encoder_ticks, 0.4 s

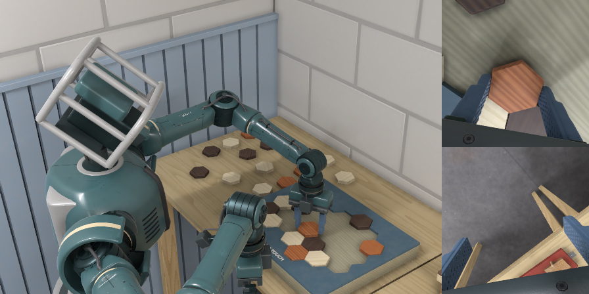R joints 116 66 -91 127 -68 102 -117, 330 -252 264, 0 0 -100, 0 100 0, 110. L joints 94 36 -109 81 96 -74 -76, 535 209 66, 0 1 -100, 86 -51 0, 57. Torso joints 427. Base. Camera 274 -1179 1153, 2 86 -51, 100 -4 -4
3365,2798,1014,3488,1277,3204,716,110,3121,2452,805,2972,3135,1202,1184,57,427,0,0,2048

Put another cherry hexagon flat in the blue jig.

3366,2797,1015,3487,1278,3205,715,110,3116,2448,796,2968,3135,1213,1184,72,426,0,0,2048
